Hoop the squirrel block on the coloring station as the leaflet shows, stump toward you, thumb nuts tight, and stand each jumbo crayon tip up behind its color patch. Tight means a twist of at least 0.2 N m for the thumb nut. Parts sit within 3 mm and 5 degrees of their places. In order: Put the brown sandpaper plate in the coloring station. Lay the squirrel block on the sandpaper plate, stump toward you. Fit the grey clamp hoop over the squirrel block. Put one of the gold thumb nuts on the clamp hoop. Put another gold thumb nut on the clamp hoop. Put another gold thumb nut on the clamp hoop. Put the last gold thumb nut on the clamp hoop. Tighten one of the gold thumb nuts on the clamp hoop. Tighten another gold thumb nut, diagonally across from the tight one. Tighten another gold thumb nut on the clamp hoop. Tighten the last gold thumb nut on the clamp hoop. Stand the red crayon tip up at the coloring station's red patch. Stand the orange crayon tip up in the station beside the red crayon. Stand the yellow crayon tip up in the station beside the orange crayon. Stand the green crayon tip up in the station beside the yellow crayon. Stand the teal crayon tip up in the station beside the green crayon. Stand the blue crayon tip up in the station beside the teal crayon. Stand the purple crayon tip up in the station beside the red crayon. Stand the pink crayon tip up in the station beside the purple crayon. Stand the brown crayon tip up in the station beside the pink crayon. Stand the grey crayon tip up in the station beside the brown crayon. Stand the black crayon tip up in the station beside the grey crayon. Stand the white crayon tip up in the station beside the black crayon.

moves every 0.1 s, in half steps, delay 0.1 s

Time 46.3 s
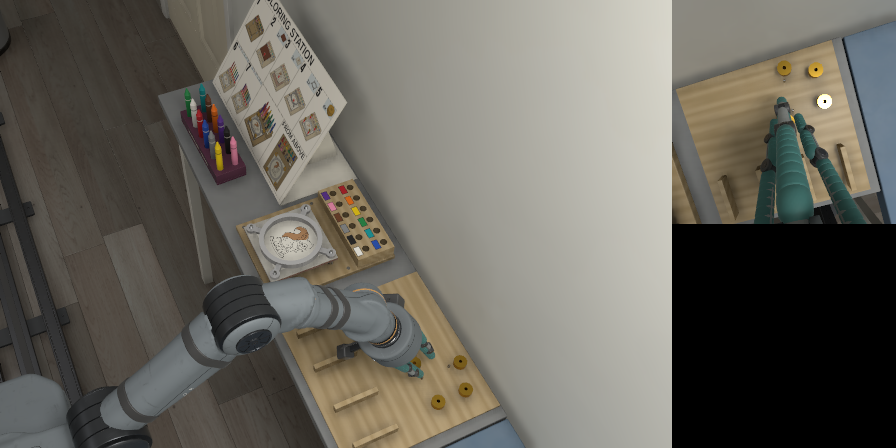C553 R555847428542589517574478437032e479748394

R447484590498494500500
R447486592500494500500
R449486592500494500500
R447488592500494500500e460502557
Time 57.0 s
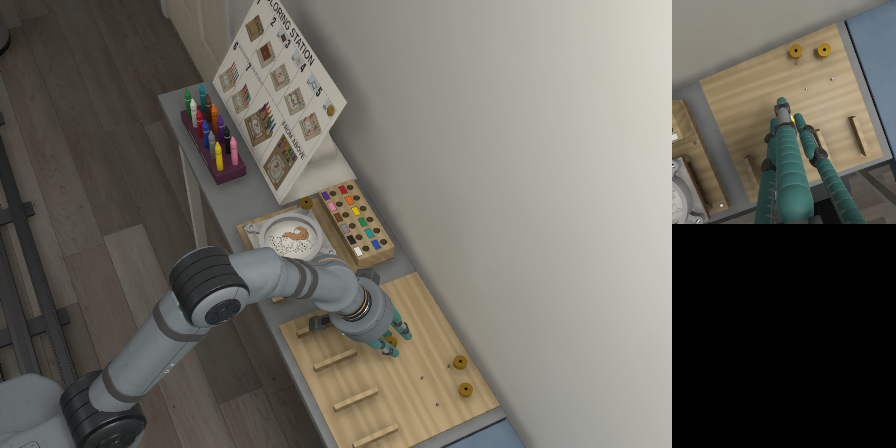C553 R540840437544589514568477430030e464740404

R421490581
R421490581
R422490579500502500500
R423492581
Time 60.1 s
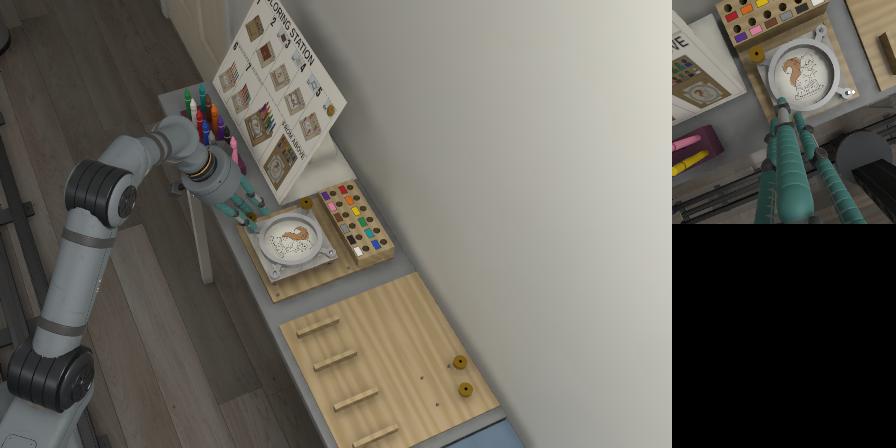C553 R475840504544589512565477428030e423749445

R500508502492500498500
R498510504492500498500
R498508502494500498500
R498508500
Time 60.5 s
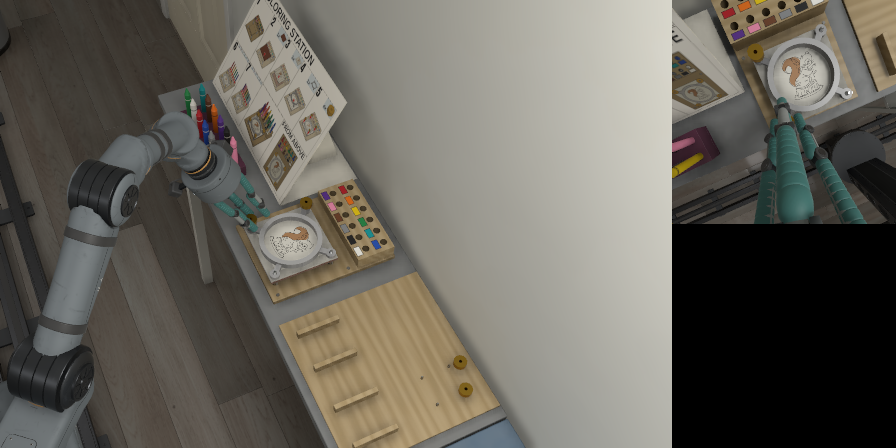C553 R475842504545589507565472429030e423753448

R500506500
R500508500
R500508500
R500506500
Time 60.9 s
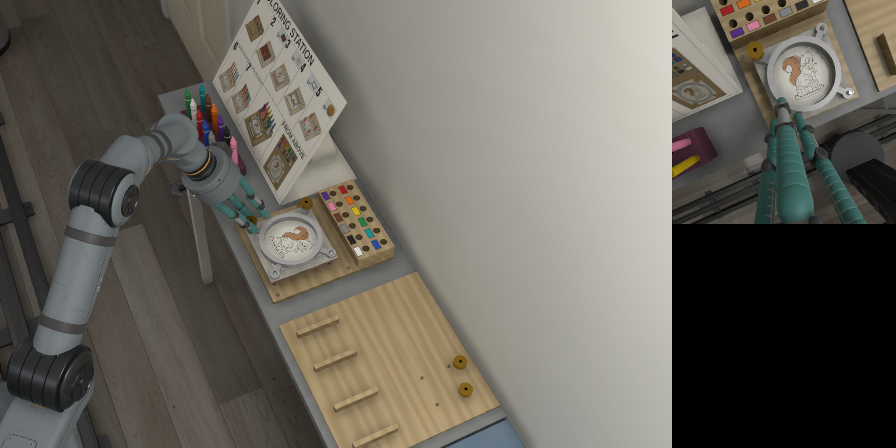C553 R475843504545589507565472429030e423753449

hold
hold
R498502500500500500512
hold
hold
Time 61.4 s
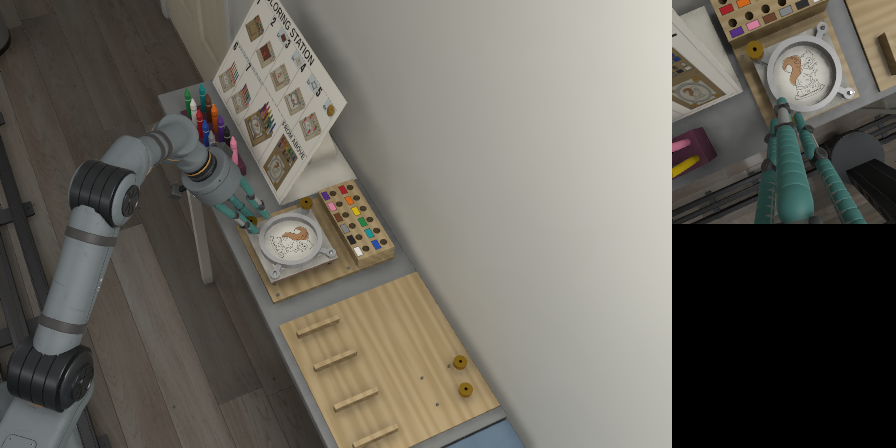C553 R475844504546589507565472429032e423754449

hold
hold
hold
R500490498
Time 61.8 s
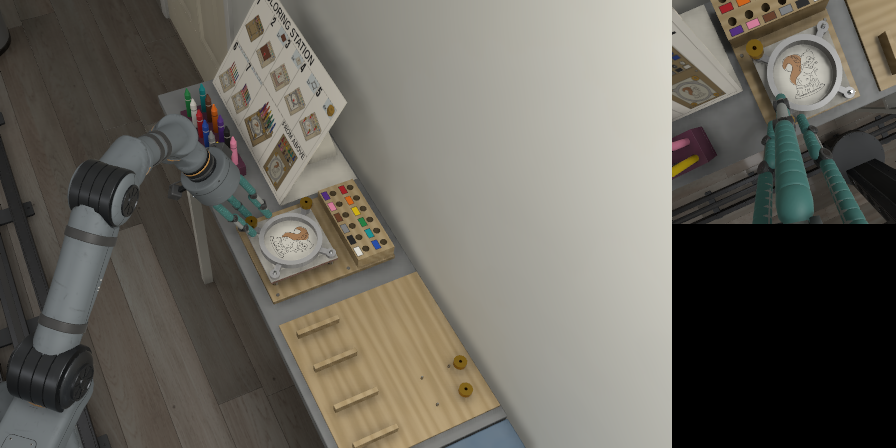C553 R475844504545589507565472429042e423754449

R496474498
R506464486
R529462465
R554472446
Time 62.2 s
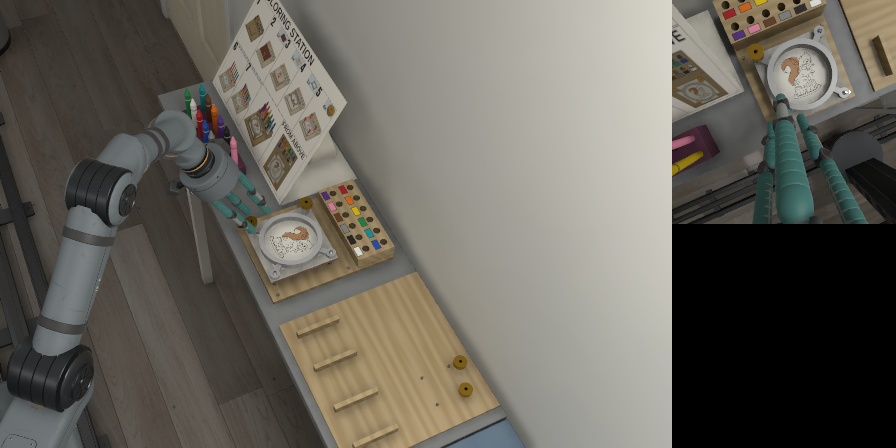C553 R475839503546589507565472429042e422751447

R572484434
R580496429
R580500429502498502500
R580502429
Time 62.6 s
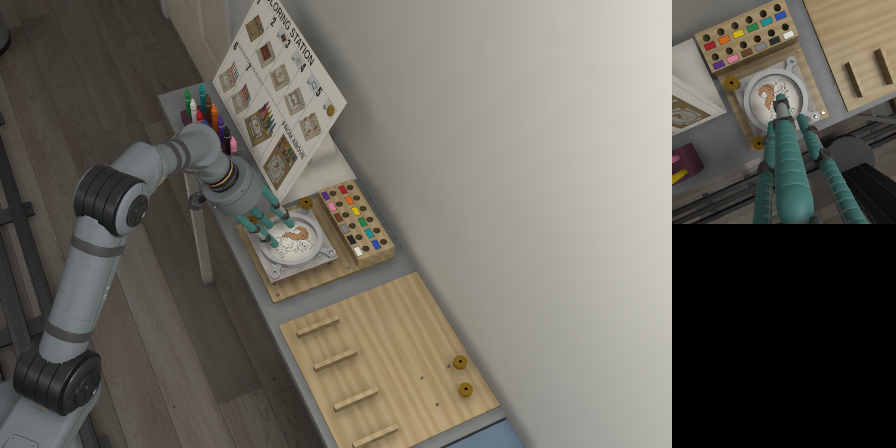C553 R491835488545589507565472429042e433743435

R580502429
R580504431500500500500
R580504431
R580506431502498500500
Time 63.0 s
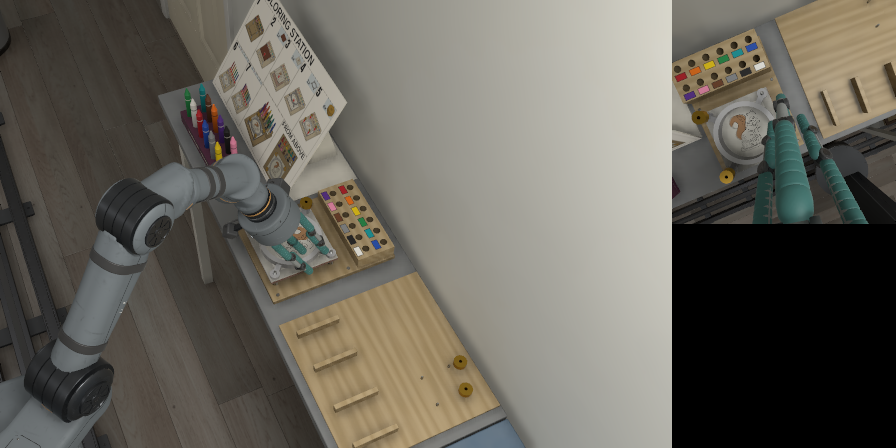C553 R509836472545589509566473430042e444741426

R580506429
R580506429
R580506429502498502500
R580506431
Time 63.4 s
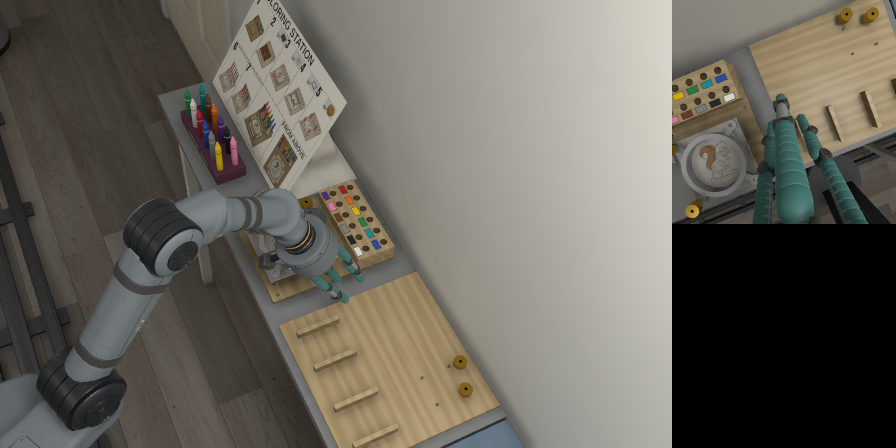C553 R524837459545589510567474430042e453741418

R582506431
R578508433502498500500
R578508431
R580510429
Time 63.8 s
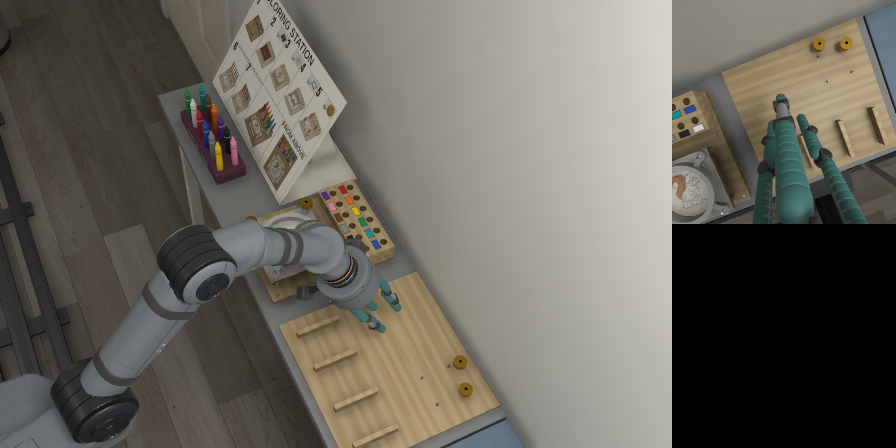C553 R541838444544589511568475431042e465743408

R580510431502500500500
R580512431502498500500
R580512433502498500500
R578516437
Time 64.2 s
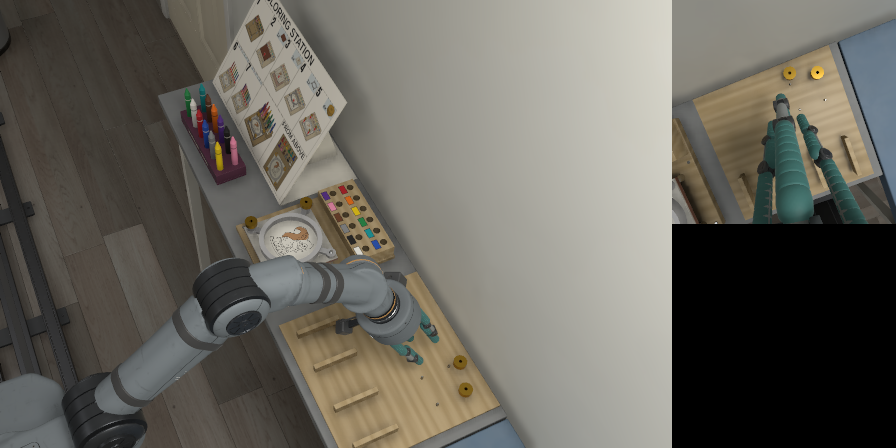C553 R558841429544589512568476431042e478749398

R574522446
R563526456
R545522473502498498500
R526514487
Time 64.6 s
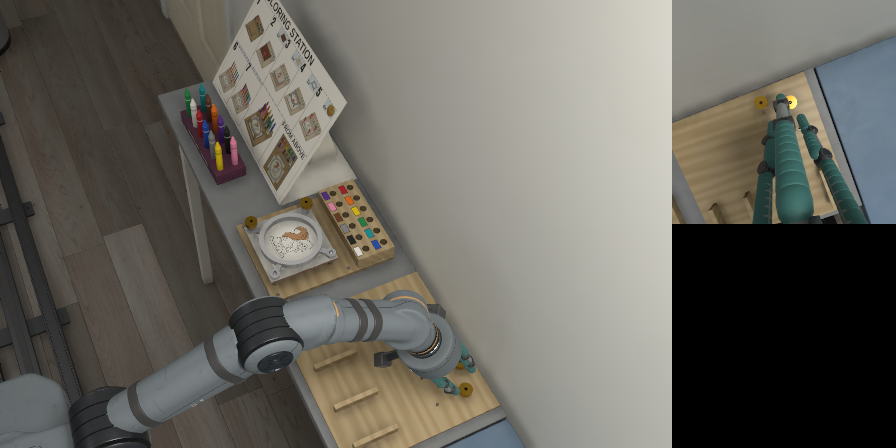C553 R574845416543589513569477431042e489759390

R510506498502500498500
hold
hold
hold
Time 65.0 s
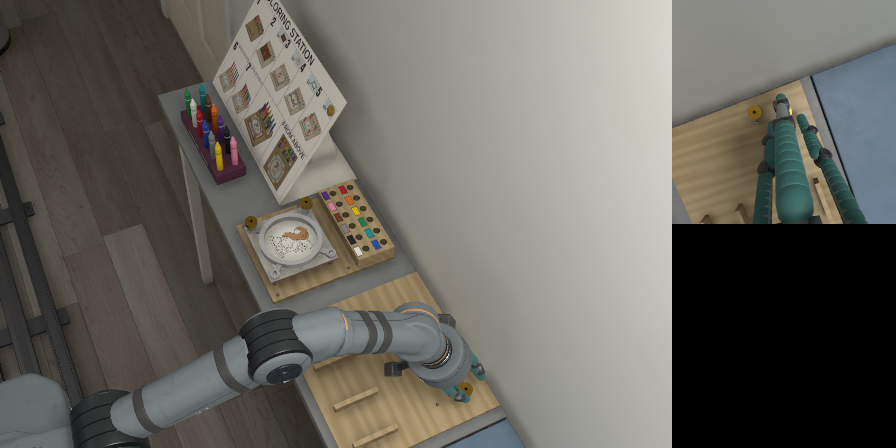C553 R577847415544589514569477431042e492762388

hold
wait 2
R504510500
R510518502
R512524504
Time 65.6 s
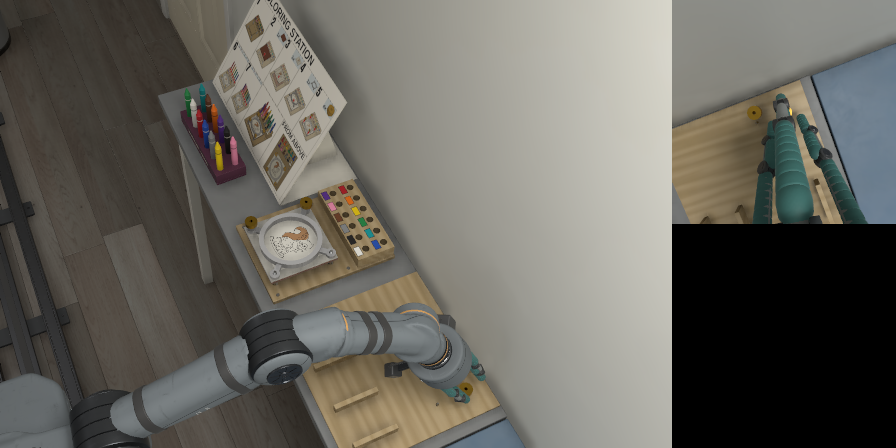C553 R578849415544589514569477431042e492763388

R512524504500500502500
R510522504
R510518502
R506510502
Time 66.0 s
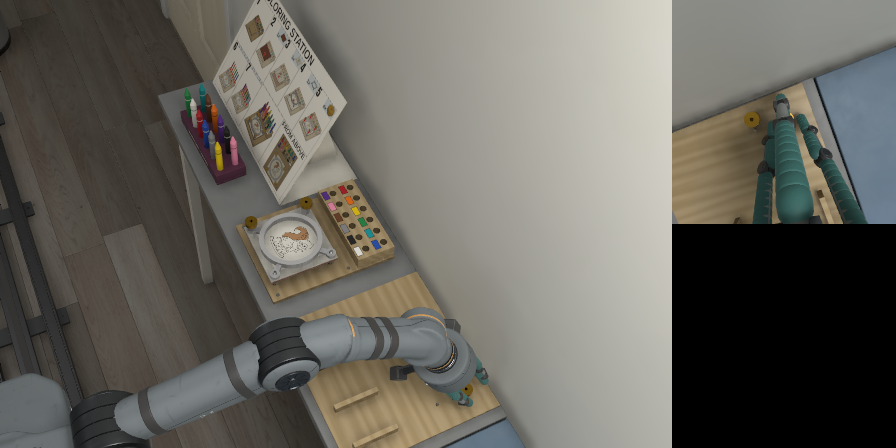C553 R580854416542589514569478431042e495770389

hold
hold
hold
R500500500500500500482
hold
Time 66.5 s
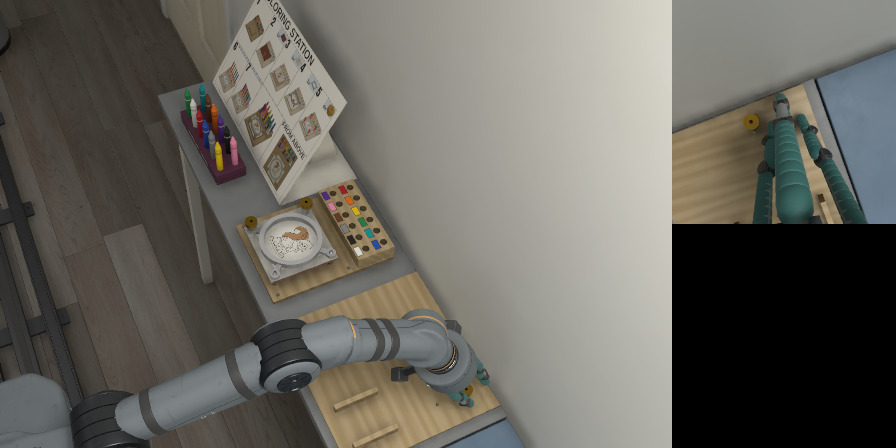C553 R581854416543589514569478431042e495771389

R500500500
hold
hold
hold
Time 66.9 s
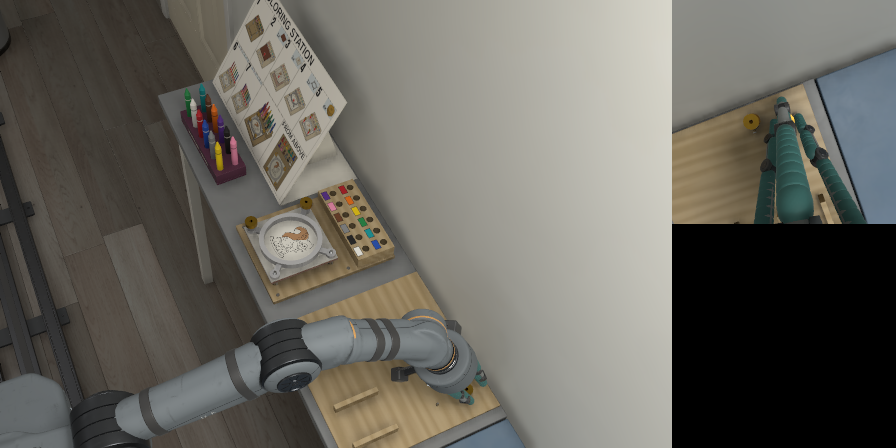C553 R581854416543589514569478431032e495771389

R500492500500500500491
R500478500
R488468508
R469466521
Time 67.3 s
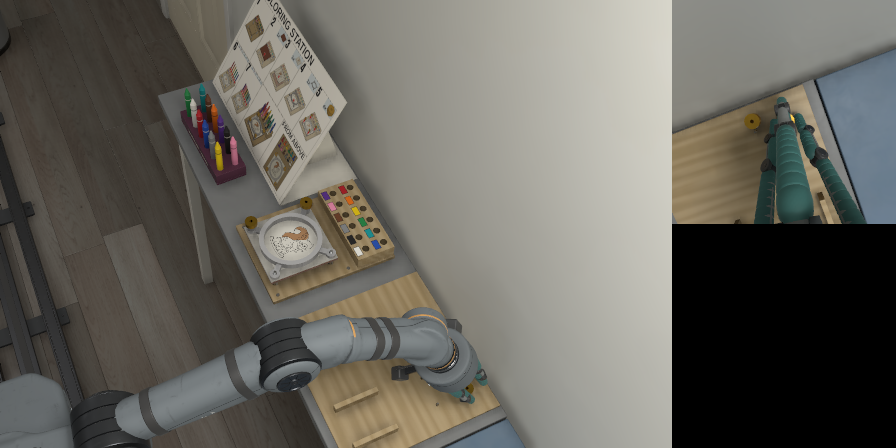C553 R581851416543589514569478431032e494768389

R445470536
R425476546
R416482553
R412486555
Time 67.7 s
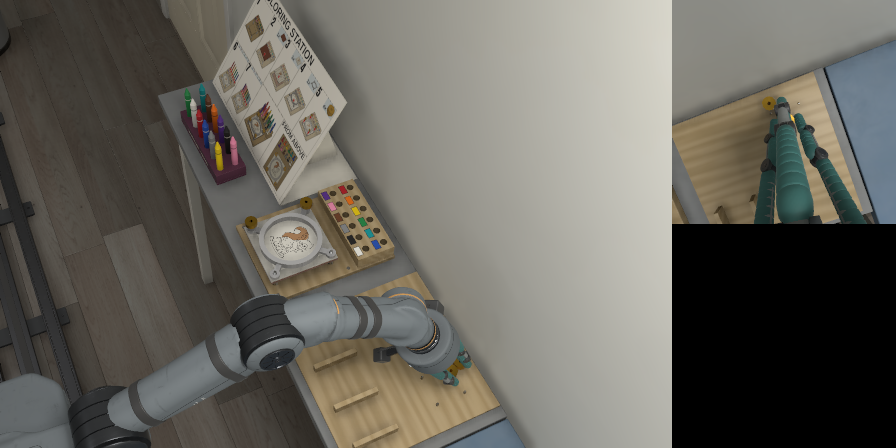C553 R568845424544589514569477431032e484754395

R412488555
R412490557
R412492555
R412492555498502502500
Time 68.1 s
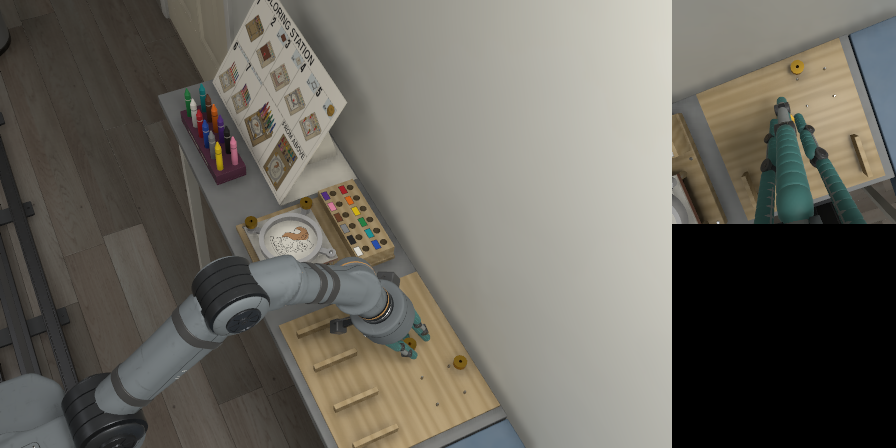C553 R549843436543589514569478431032e471745403

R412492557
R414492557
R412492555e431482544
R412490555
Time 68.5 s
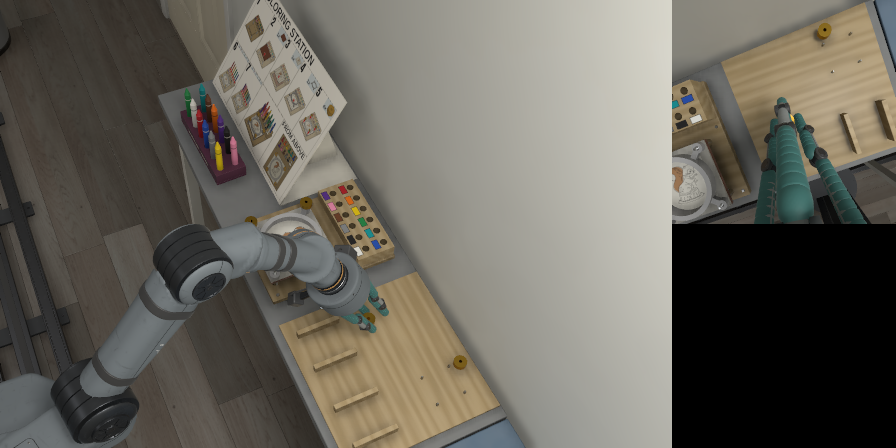C553 R532841447543589514569478431030e461741410

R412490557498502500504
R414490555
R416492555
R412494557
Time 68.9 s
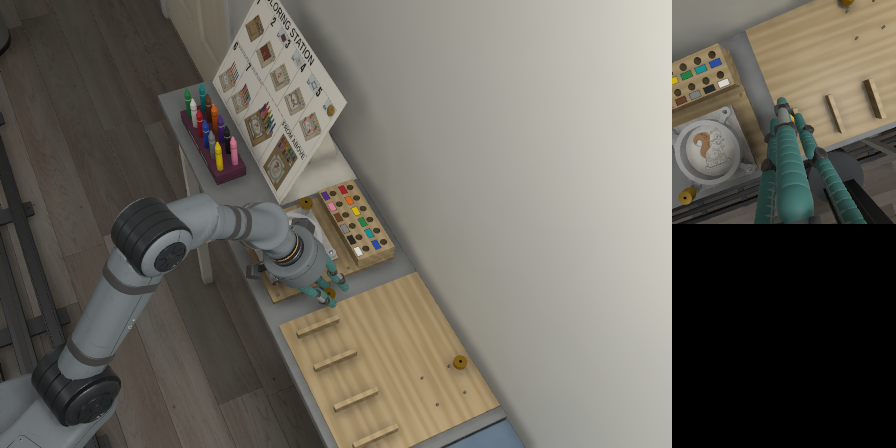C553 R511839461543589513568477430030e443737420

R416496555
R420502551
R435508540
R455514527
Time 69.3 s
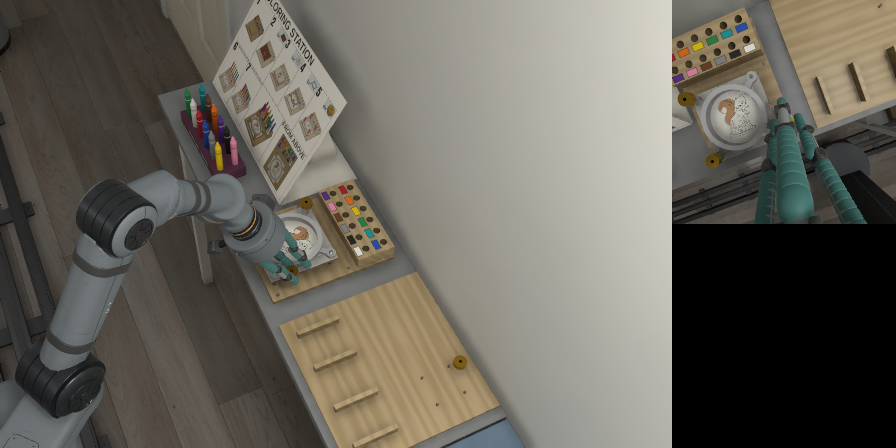C553 R495838471543589513568477430030e433737425

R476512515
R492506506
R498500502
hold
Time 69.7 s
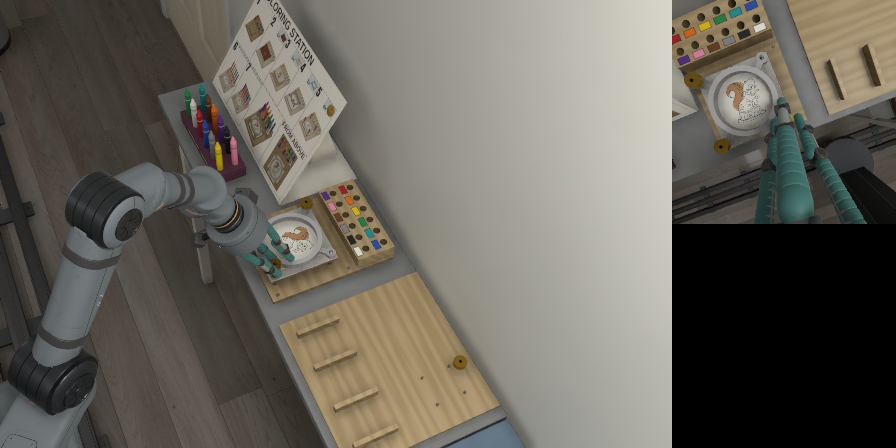C553 R489841475543589513568477430030e430738429

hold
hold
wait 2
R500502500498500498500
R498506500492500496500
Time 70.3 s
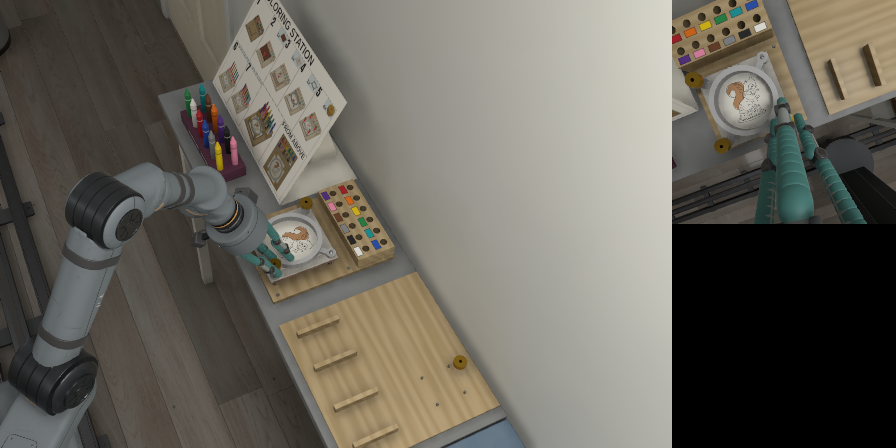C553 R489840476543589513568477430030e430738429

R498510500492500496500
R500510500
R500510498498500500500
R500508500
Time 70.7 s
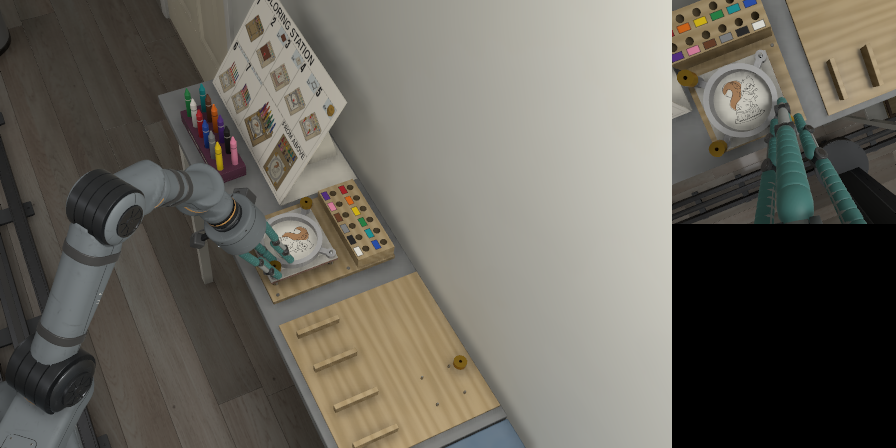C553 R488843475544589509568473432030e429740431

R500508502
R498504500
hold
hold
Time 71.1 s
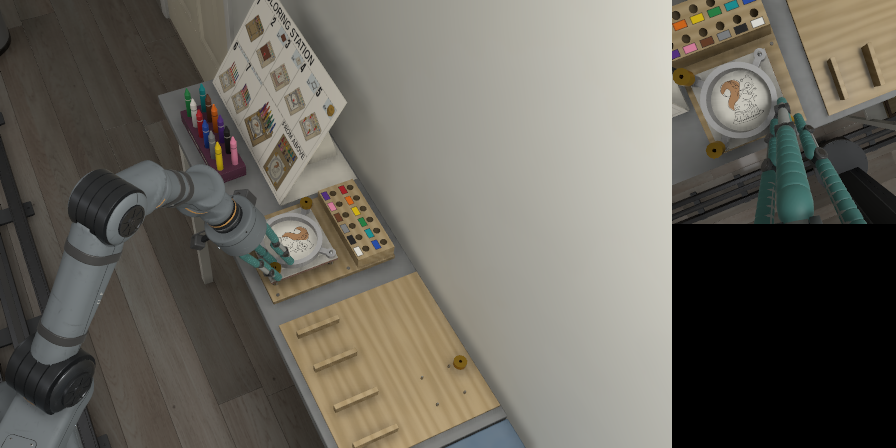C553 R488844476544589509568473432030e430740432

R500502500500500500512
hold
R500500500
hold
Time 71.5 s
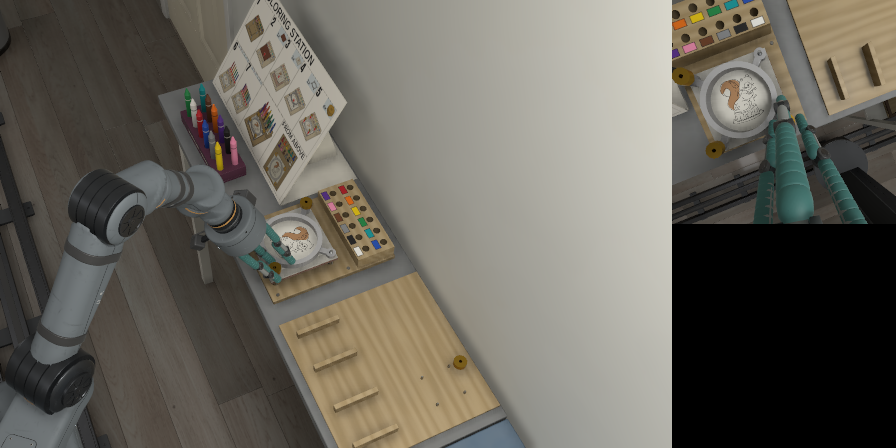C553 R488844476544589508568473432041e430740432

hold
hold
R498492500
R494476498
R506466490500502500500
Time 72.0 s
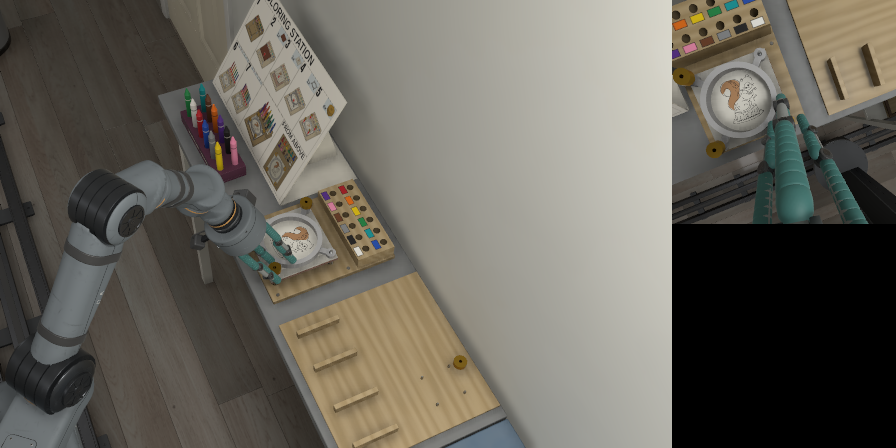C553 R488843476544589509568473432042e429740432

R533464477500506498500
R563474464500512498500
R583488455502516498500
R591500453502518498500
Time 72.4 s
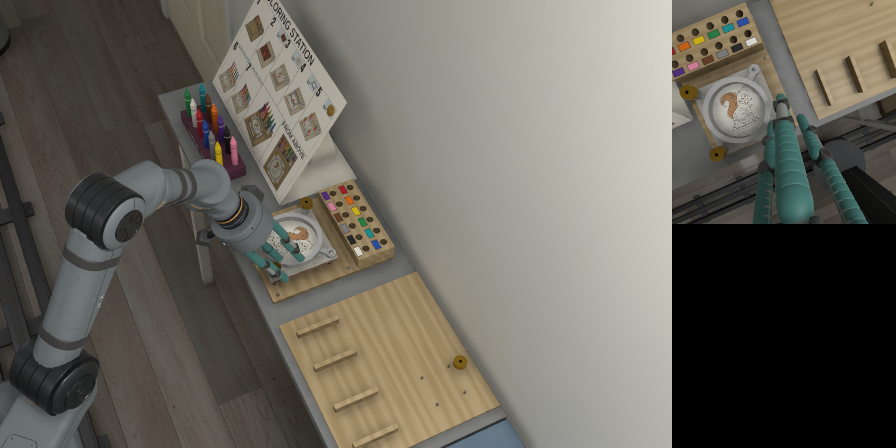C553 R494836471546589507564472429042e431737427

R593506453500518496500
R593508453500520494500
R593508453502522494500
R593508453502524494500
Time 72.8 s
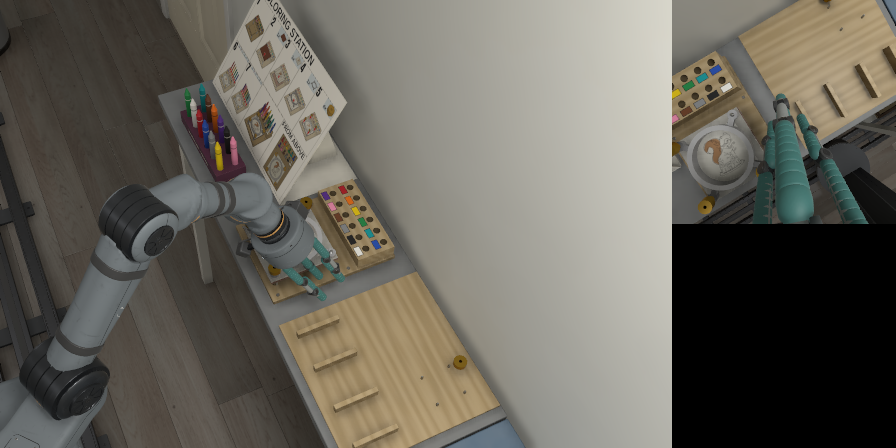C553 R514837461548588500553471420042e443741425

R593508453502524492500
R591508455504522490500
R591508453504522490500
R593506453502522492500
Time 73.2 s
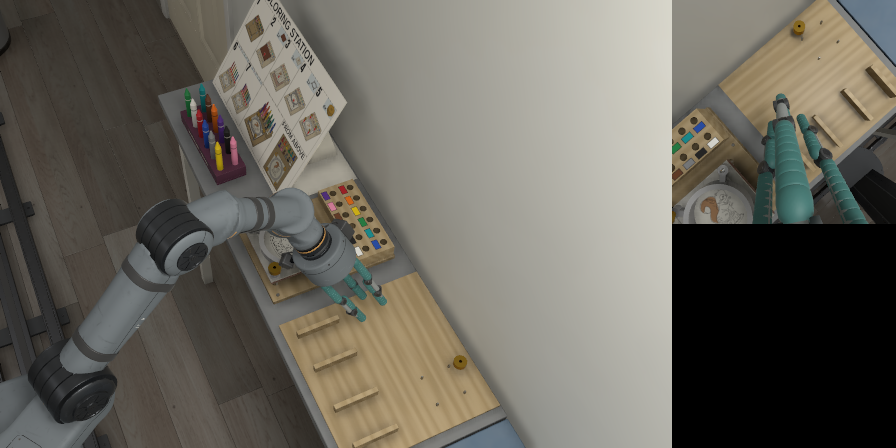C553 R534839450552585493537470412042e455748424

R595506453502520492500
R593510455504518492500
R591514455502516492500
R589518459502512492500
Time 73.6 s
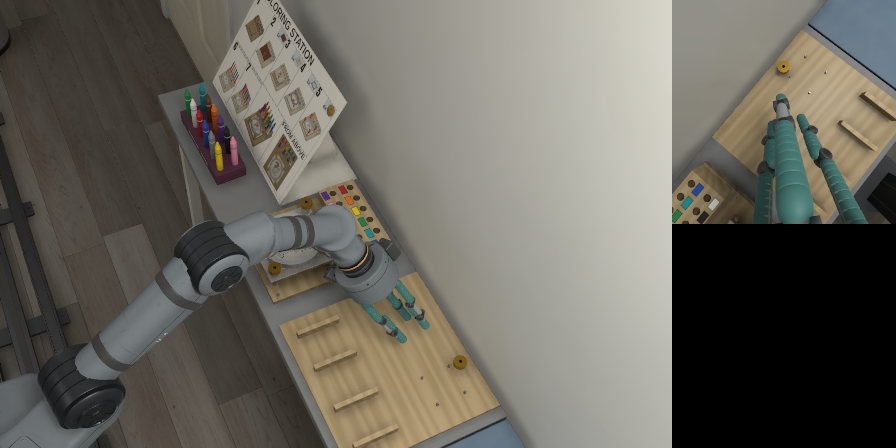C553 R554841440554583485521470407042e468757421

R581524465502508494500
R565526472502506496500
R545524483502502496500
R526516493
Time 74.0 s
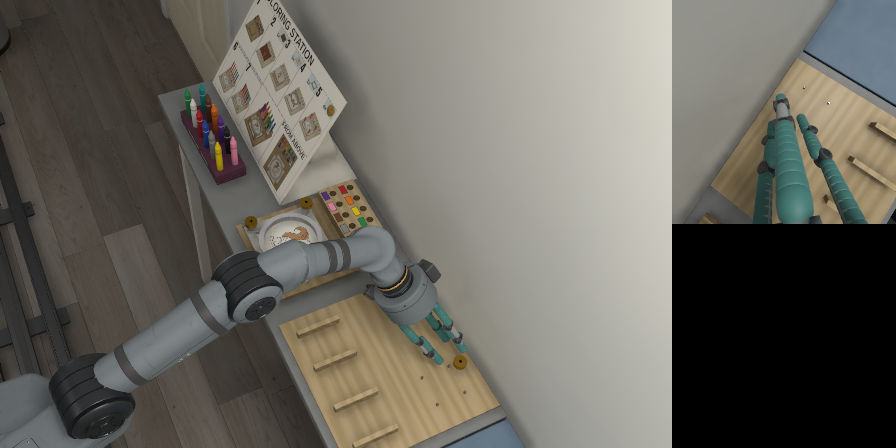C553 R571846431555582481512470405042e480771417

R510506500
R502500502500500498500
hold
hold
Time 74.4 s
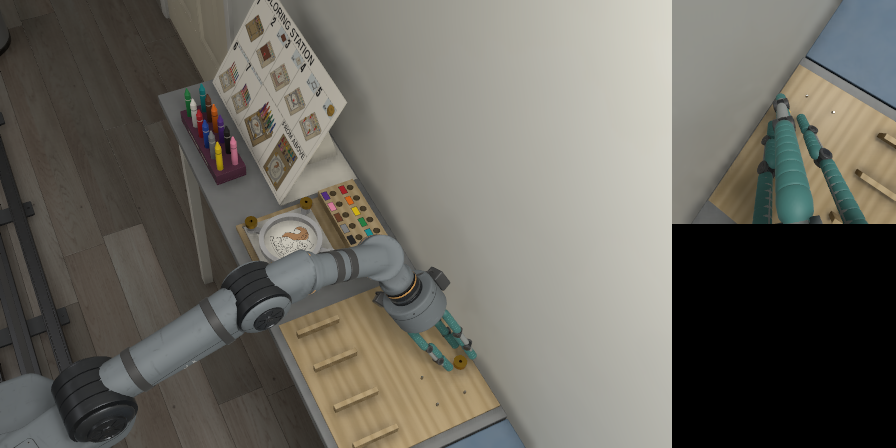C553 R575848430556581482511471405042e483775416

hold
hold
hold
R506508502
R514516502
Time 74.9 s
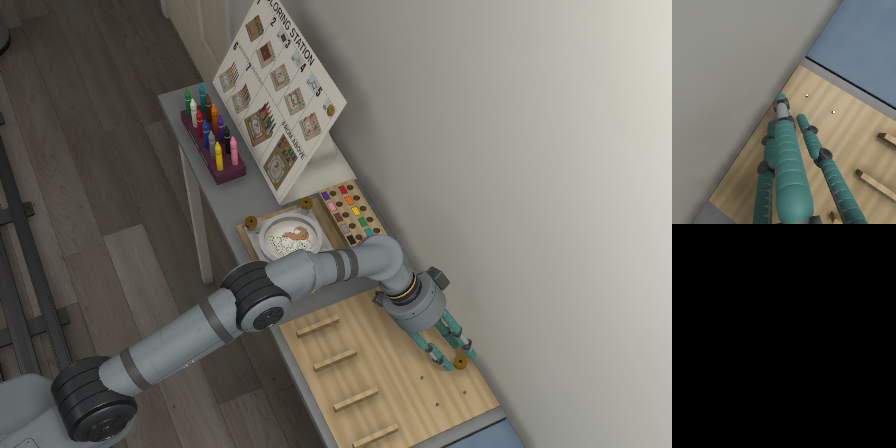C553 R575848430556581482511470405042e483776416

R518522499
R516522497
R512518498
R510514496
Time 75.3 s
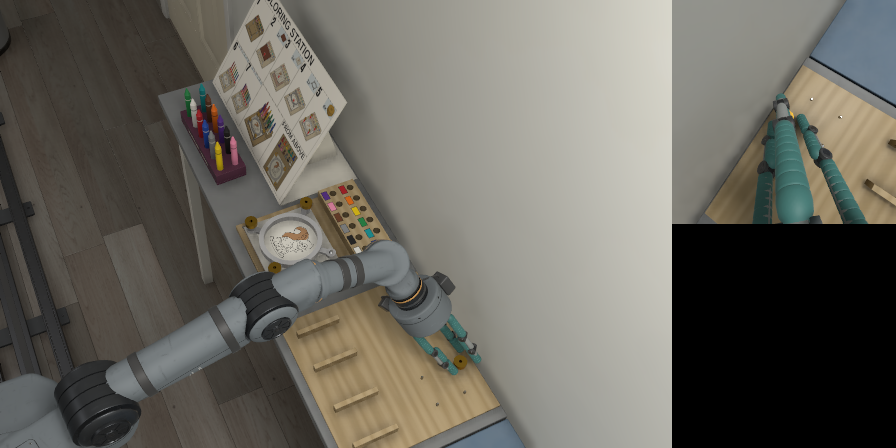C553 R578852430556581481511470405042e485782416

R508510498
hold
hold
hold
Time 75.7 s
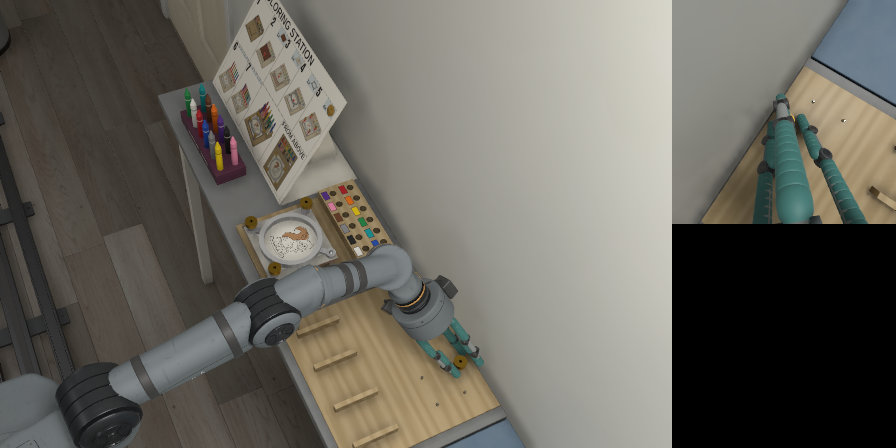C553 R579854429556581481511470405042e486785415

R500500500500500502482
hold
hold
hold
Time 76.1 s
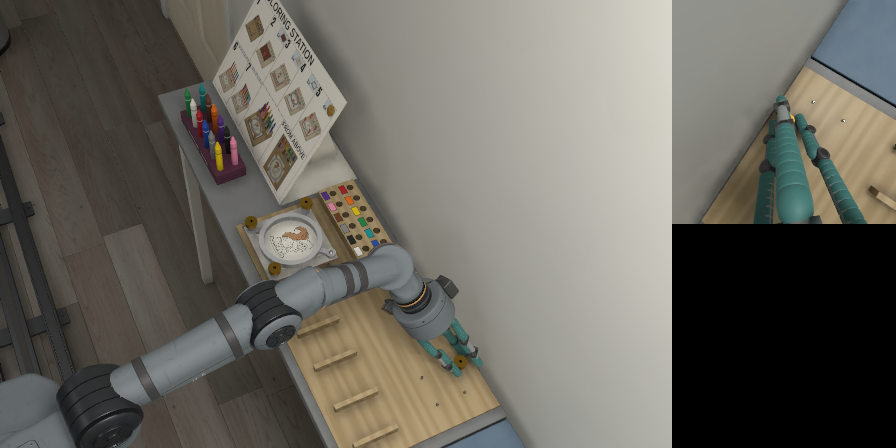C553 R579854429555581481511471405033e487786415

hold
hold
R500492500500500498491
R500478500
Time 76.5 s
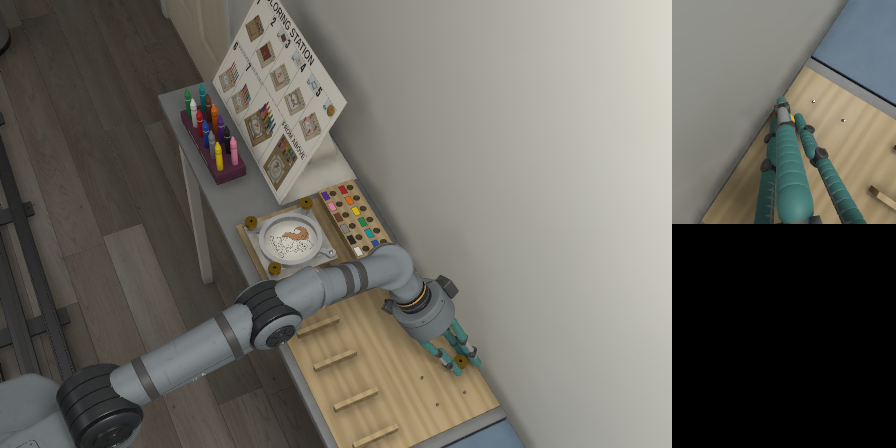C553 R579854429556581481511470405032e487785415

R488466510500496500500
R473464525500492502500
R453466544500488504500
R436472558500482504500
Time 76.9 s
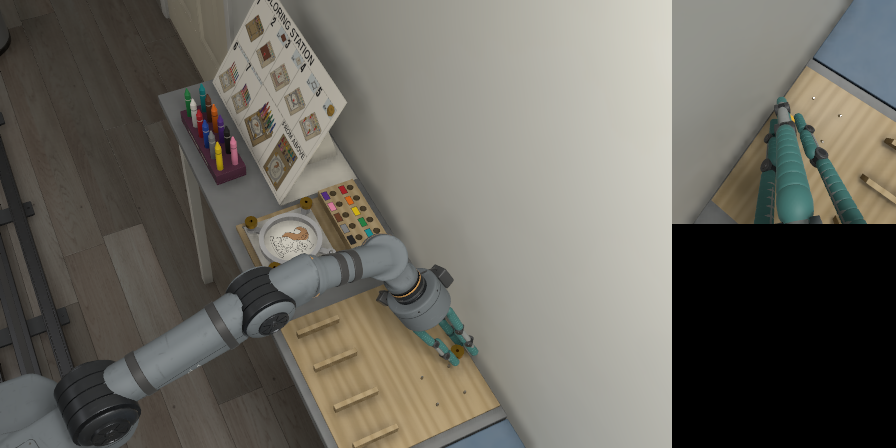C553 R576847433556581484515471406032e484778416

R424478566500476504500
R420484571500470506500
R422488571500468506500
R426490568500466504500
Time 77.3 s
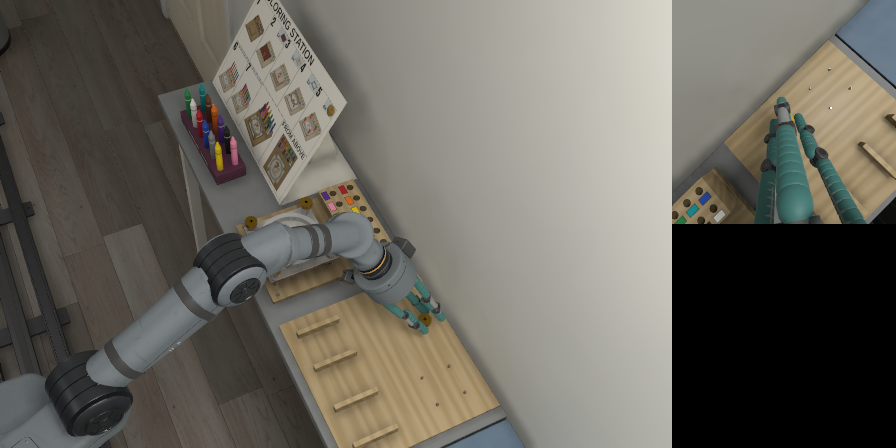C553 R560843448556582496535472411032e473763420

R428490566500464504500
R428488566500464502500
R428488566500464500500
R424488570502464500500
